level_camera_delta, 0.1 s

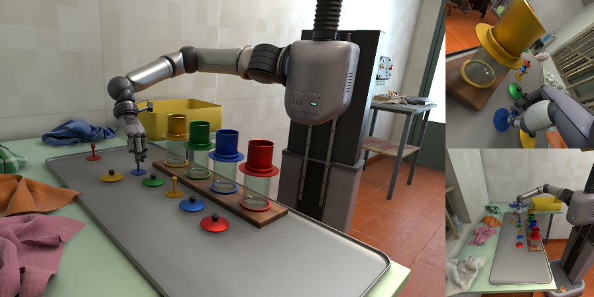R -212 278 763, 3 100 -5, 54 -6 -84, 7, tips 13 28 105, 20 47 106, 5 50 105, -8 34 55. Base. Camera 327, 2 30 95, 100 -6 0

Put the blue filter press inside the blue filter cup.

R500500500500500500493t500500499i500501500m500495500r500500499 B500500500
